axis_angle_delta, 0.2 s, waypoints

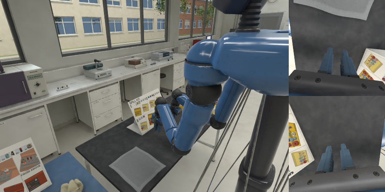R 467 -201 161, 14 0 -99, -99 -1 -14, 22. L 467 -21 163, 13 0 -99, 99 0 13, 22. Base. Camera -128 731 832, 63 -67 -39, -73 -68 -3

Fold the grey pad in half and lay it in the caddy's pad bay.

right position: 0.0 0.0 0.0; rotation: 0.40 0.92 -0.04 0.6
left position: 0.0 0.0 0.0; rotation: -0.17 0.97 -0.19 0.2
base: 0.0 10.1 0.0
